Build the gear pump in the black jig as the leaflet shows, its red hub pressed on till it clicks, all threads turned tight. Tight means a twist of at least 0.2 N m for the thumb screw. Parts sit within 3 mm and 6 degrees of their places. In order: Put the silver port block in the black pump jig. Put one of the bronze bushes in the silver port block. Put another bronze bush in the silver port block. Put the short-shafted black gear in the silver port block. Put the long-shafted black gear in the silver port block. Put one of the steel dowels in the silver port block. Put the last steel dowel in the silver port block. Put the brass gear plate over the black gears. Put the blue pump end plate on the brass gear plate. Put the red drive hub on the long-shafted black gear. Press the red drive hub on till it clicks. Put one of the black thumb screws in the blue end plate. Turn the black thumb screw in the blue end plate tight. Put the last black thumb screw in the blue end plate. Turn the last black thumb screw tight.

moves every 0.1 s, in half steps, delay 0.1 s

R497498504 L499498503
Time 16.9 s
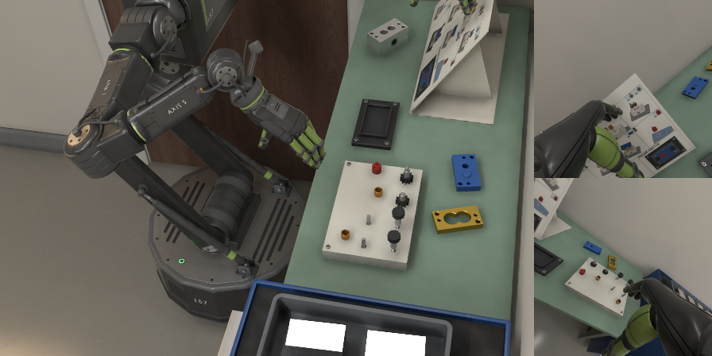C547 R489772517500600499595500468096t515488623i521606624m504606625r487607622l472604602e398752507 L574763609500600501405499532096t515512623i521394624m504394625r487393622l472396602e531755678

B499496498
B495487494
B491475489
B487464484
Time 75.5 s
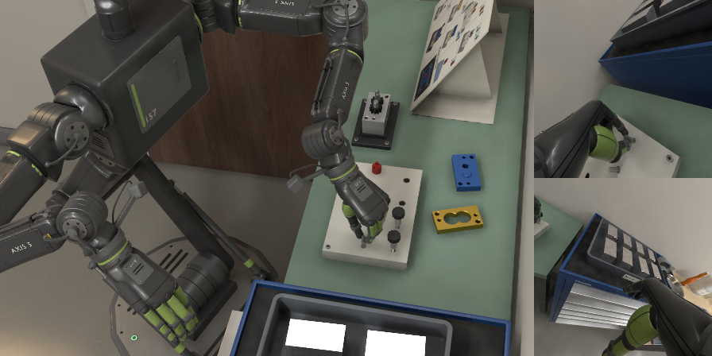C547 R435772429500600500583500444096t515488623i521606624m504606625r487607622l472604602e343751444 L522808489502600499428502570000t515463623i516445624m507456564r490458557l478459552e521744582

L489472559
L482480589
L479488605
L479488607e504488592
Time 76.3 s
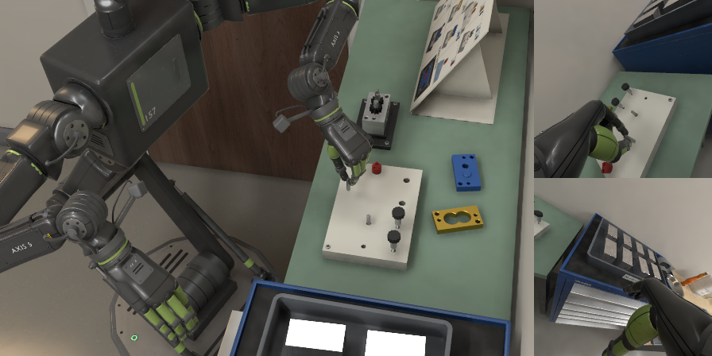C547 R435772429500600500583500444096t515488623i521606624m504606625r487607622l472604602e344752444 L517800526502600498428503570000t515463623i516445624m507455563r490458556l478459551e521740620

L513486610
L523486607
L531488605
L535488601
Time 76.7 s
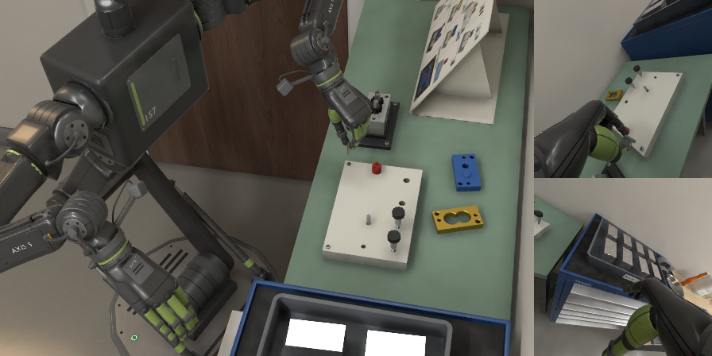C547 R435772429500600500583500444096t515488623i521606624m504606625r487607622l472604602e344752444 L520797549501600498428502570000t515463623i516445624m507455563r490458556l478459551e511741646

L536486598
L536488592
L527504569
L518518541
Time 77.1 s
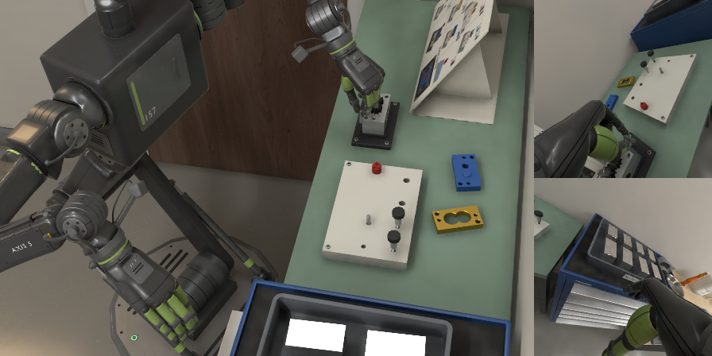C547 R435772429500600500583500444096t515488623i521606624m504606625r487607622l472604602e344752444 L528795569501600498428502570000t515463623i516445624m507455563r490458556l478459551e496744663

L509516520
hold
hold
Lt502491497l500499499
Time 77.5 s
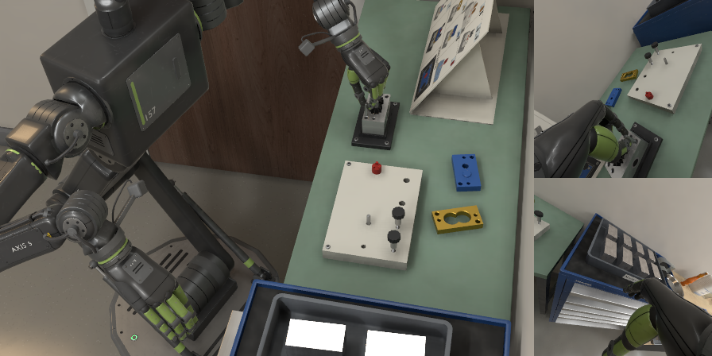C547 R435772429500600500583500444096t515488623i521606624m504606625r487607622l472604602e344752444 L530798573501600498428502570000t515463623i516445624m507455563r490458556l478459551e494744665

hold
hold
hold
L498498498
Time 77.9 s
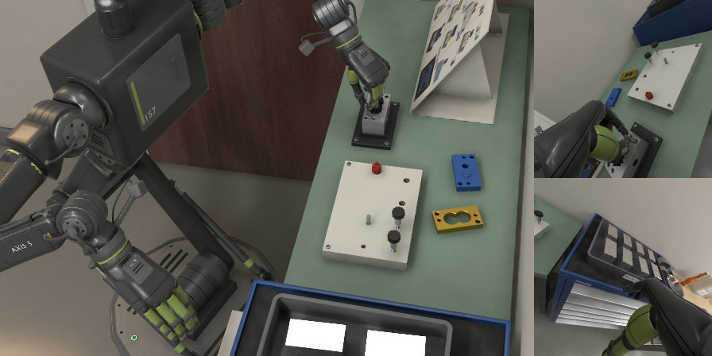C547 R435772429500600500583500444096t515488623i521606624m504606625r487607622l472604602e344752444 L530798573501600498428502570000t516463623i516444624m507455563r490457556l478458551e494744665

hold
hold
hold
L500502502
L502506502498500500500
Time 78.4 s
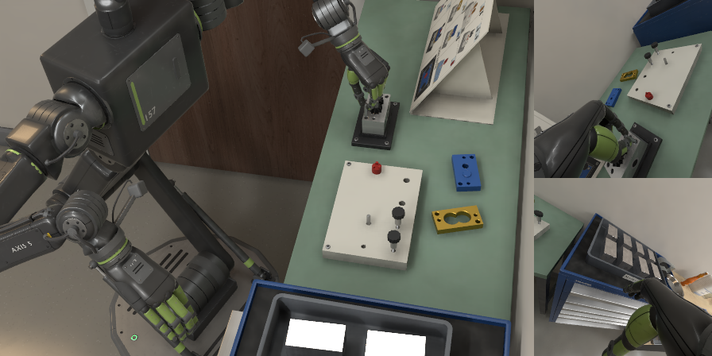C547 R435772429500600500583500444096t515488623i521606624m504606625r487607622l472604602e344751444 L530798572501600498428502570000t516463623i516444624m507455563r490457556l478458551e494744665

L502508502
L500510502498500500500
L500512502
L500512502
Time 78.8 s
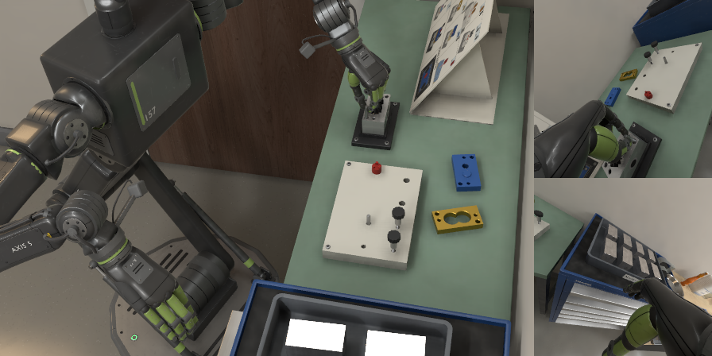C547 R435772429500600500583500444096t515488623i521606624m504606625r487607622l472604602e344752444 L530801573501600497428503570000t516463623i516444624m507455563r490457556l478458551e494744665

L500512500
L500512500
hold
hold
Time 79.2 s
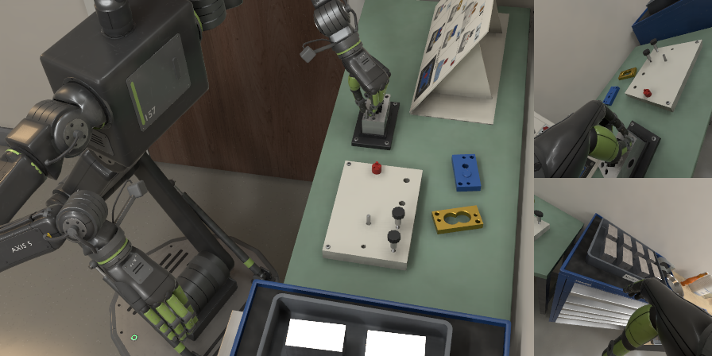C547 R435772429500600500583500444096t515488623i521606624m504606625r487607622l472604602e344751444 L530803573501600497428503570000t516463623i516445624m507455563r490457556l478458551e494744665

Lt501493498i501506498
Lt500498499i500502499
Lt500501500i500499500
Lt500503500i500497500
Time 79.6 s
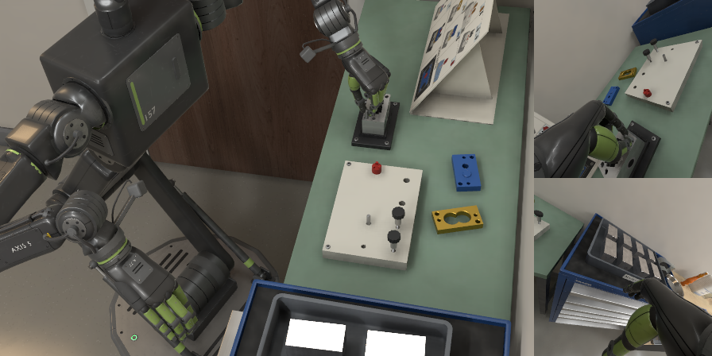C547 R435772429500600500583500444096t515488623i521606624m504606625r487607622l472604602e344752444 L530803573501600497428503570000t516464623i516444624m507455563r490457556l478458551e494744665

L498502500
hold
L498496500t500502500i499498500m500501503r500501502l500502502
L500486502t500502501i499497501m500502504r500501503l500501503
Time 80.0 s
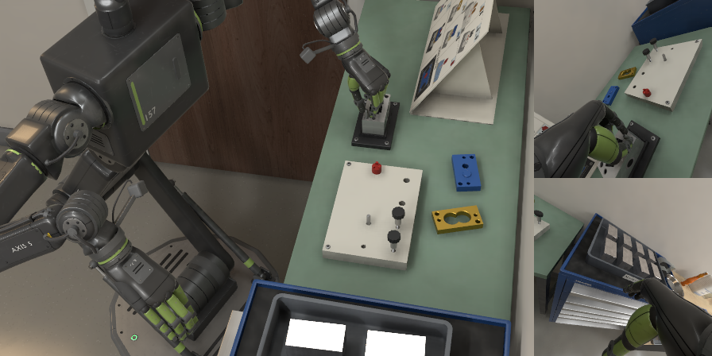C547 R435772429500600500583500444096t515488623i521606624m504606625r487607622l472604602e344752444 L530803573501600497428503570003t515466623i516441624m507455564r490458556l478458551e494745665

L500474500t500504501i499496501m500501507r500502507l500501504
L498468490i500496501l501502504
L497470474i500498500r500500503l501502505
L497484444m500500502r500500502
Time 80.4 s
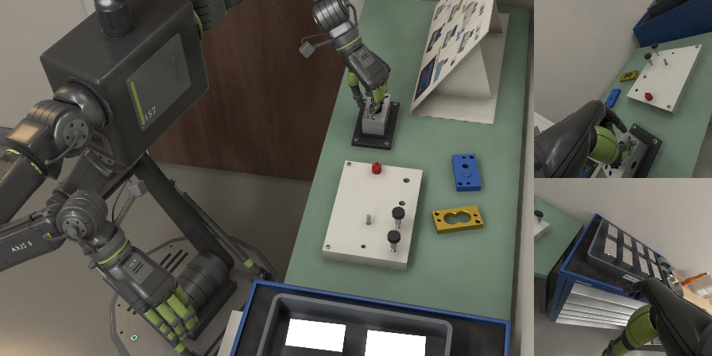C547 R435772429500600499583500444096t515488623i521606624m504606625r487607622l472604602e344752444 L530798570501600497428503570008t515470624i516436625m507457570r490460563l478461557e496744663

Re498500500 L498498416t500501500m500500502r500500502e571484429
L496504402502500498500m499500502r500500502l501500502e578478412
L496502402m499500502r500500502
L494502402m500500502
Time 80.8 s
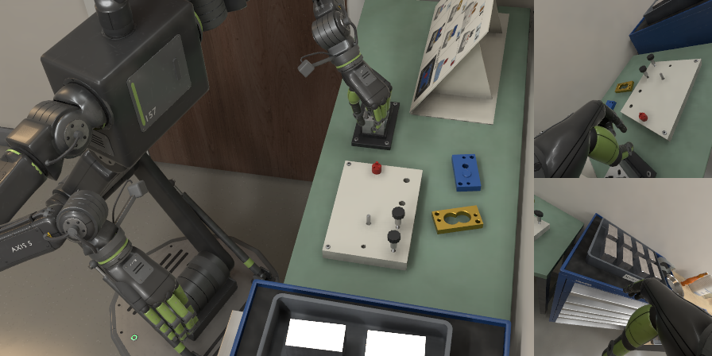C547 R435772429500600500583500444096t515488623i521606624m504606625r487607622l472604602e343751444 L529798551502600498428503570009t515470624i516436625m506457573r490460565l479461560e511740645

L494502402
L494504404500502500500
L494502404
L492502404500500500500
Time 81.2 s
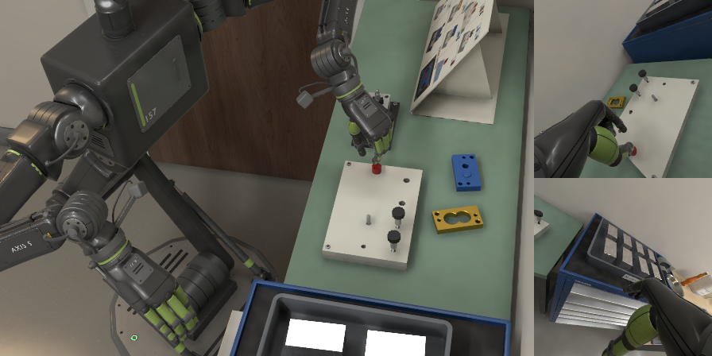C547 R435772429500600500583500444096t515488623i521606624m504606625r487607622l472604602e343751444 L528799529502600499429502570009t515470624i515436625m507457574r490460566l479461560e521739623

L492502404e519498399
L492502406e512498403
L494504414e504500410
L495516440
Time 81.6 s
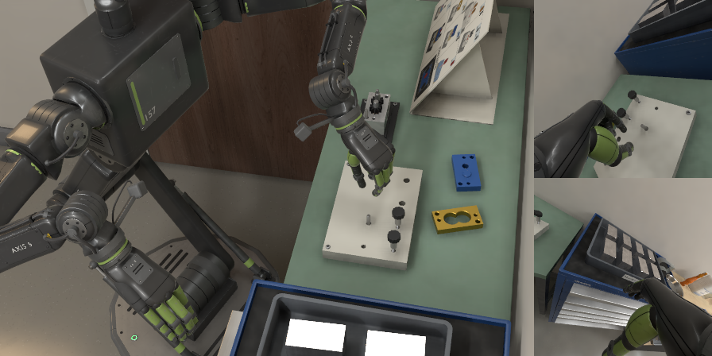C547 R435772429500600500583500444096t515488623i521606624m504606625r487607622l472604602e344752444 L526801508502600499429502570009t515470624i515436625m507457574r490460566l479461560e523739601

L497522468
L500516490
hold
hold
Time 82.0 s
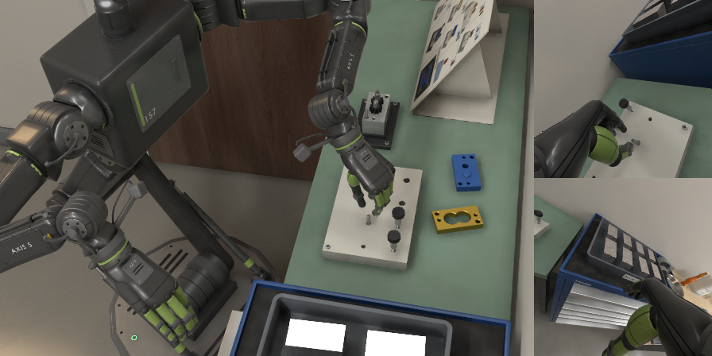C547 R435772429500600500583500444096t515488623i521606624m504606625r487607622l472604602e343751444 L526804504502600499429502570009t515470624i515436625m507457574r490460566l479461560e523741596

hold
hold
hold
hold
L500498504
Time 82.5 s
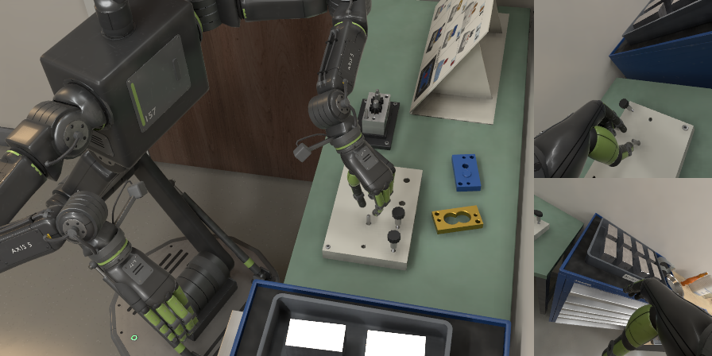C547 R435772429500600500583500444096t515488623i521606624m504606625r487607622l472604602e343751444 L526804504502600499429502570009t515470624i515436625m507457574r490460566l479461560e523741596

hold
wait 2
L498512504t500497499i500502499
L498526504t500493498i500507498m500500498r500500498l500500498
L500530502t500498500i500501500m499500500r501500500l500500499
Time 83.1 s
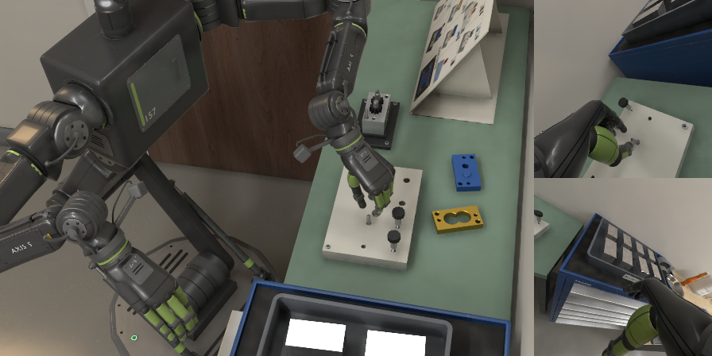C547 R435772429500600500583500444096t515488623i521606624m504606625r487607622l472604602e343751444 L526807504502600499429502570005t515468623i516439624m507457573r490460565l479461559e523743596

L500524502t500496499i500503499m500500499r500500499l500500499
L498518502t500503501i500497501m500500501r500500501l500500501
L498510502t500498500i500502500m500499500r499500500l500499500
L500504502t500502501i500497501m500500501r500500501l500500501
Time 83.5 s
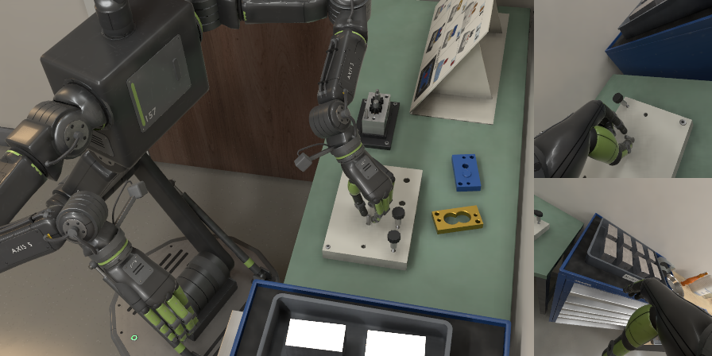C547 R435772429500600500583500444096t515488623i521606624m504606625r487607622l472604602e343751444 L526811504502600499429502570003t515466624i516440625m506456573r490460565l478461559e523746596

L500500504t500496499i500503499m500500499r500500499l500500499
Lt499500500i500499500m500500501r500500501l501500500
Lt500496499i500504499m500500499r500500499l501500499
Lt500498501i500501501m500500501r500500501l500500501
